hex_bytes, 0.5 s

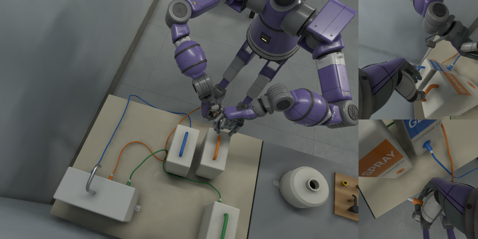R 245 975 461, 84 54 -5, -54 81 -24, 3, tips 19 34 106, 18 58 108, 6 45 63, -10 43 56. L 211 785 310, -23 84 -49, 96 11 -26, 31, tips 15 -24 124, 24 -70 126, 6 -69 125, -10 -40 66. Base. Camera 1840, 5 91 41, 100 -5 0

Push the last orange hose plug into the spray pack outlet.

94392B8C8743B65A65FFF8008008008008008008008008008008008007FD8009A2800800800AD4800800800800800800800800800800800800800800800
